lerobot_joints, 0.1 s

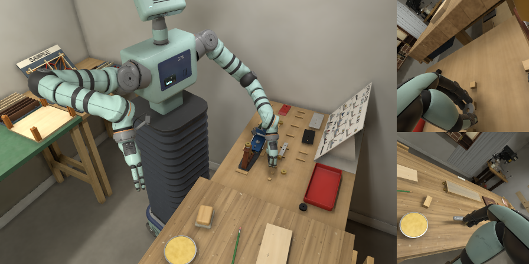R joints 30 114 -28 118 -121 73 -136, 398 -467 420, 0 1 -100, 87 -50 0, 81, tips 13 -10 103, 18 89 104, 3 90 105. L joints 30 36 -46 79 63 -49 8, 492 169 46, 0 0 -100, -78 63 0, 14, tips 13 -25 104, 20 -51 105, 5 -52 106. Torso joints 432. Base. Camera 972 -768 1081, -55 54 -63, 72 69 -5
{"right_j1.pos": 30.0, "right_j2.pos": 114.0, "right_j3.pos": -27.8, "right_j4.pos": 117.9, "right_j5.pos": -121.2, "right_j6.pos": 72.9, "right_j7.pos": -136.4, "right_grip.pos": 100, "right_thumb_x.pos": 12.6, "right_thumb_y.pos": -10.4, "right_thumb_z.pos": 103.3, "right_index_x.pos": 17.8, "right_index_y.pos": 89.0, "right_index_z.pos": 104.3, "right_middle_x.pos": 3.4, "right_middle_y.pos": 89.6, "right_middle_z.pos": 105.3, "left_j1.pos": 30.3, "left_j2.pos": 35.9, "left_j3.pos": -45.9, "left_j4.pos": 78.7, "left_j5.pos": 62.8, "left_j6.pos": -48.8, "left_j7.pos": 8.5, "left_grip.pos": 18, "left_thumb_x.pos": 12.8, "left_thumb_y.pos": -24.9, "left_thumb_z.pos": 104.2, "left_index_x.pos": 20.4, "left_index_y.pos": -51.3, "left_index_z.pos": 105.3, "left_middle_x.pos": 5.4, "left_middle_y.pos": -52.0, "left_middle_z.pos": 105.6, "t1.pos": 431.5, "forward.pos": 0.0, "left.pos": 0.0, "turn_left.pos": 0.0}

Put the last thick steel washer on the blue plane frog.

{"right_j1.pos": 30.0, "right_j2.pos": 114.1, "right_j3.pos": -27.8, "right_j4.pos": 117.9, "right_j5.pos": -121.2, "right_j6.pos": 72.8, "right_j7.pos": -136.3, "right_grip.pos": 100, "right_thumb_x.pos": 12.6, "right_thumb_y.pos": -10.3, "right_thumb_z.pos": 103.3, "right_index_x.pos": 17.8, "right_index_y.pos": 89.0, "right_index_z.pos": 104.3, "right_middle_x.pos": 3.4, "right_middle_y.pos": 89.6, "right_middle_z.pos": 105.3, "left_j1.pos": 21.2, "left_j2.pos": 39.7, "left_j3.pos": -41.3, "left_j4.pos": 92.9, "left_j5.pos": 50.1, "left_j6.pos": -55.2, "left_j7.pos": 29.0, "left_grip.pos": 0, "left_thumb_x.pos": 13.8, "left_thumb_y.pos": -35.9, "left_thumb_z.pos": 101.2, "left_index_x.pos": 19.4, "left_index_y.pos": -46.3, "left_index_z.pos": 104.2, "left_middle_x.pos": 5.3, "left_middle_y.pos": -46.4, "left_middle_z.pos": 103.4, "t1.pos": 431.5, "forward.pos": 0.1, "left.pos": -0.1, "turn_left.pos": 0.0}
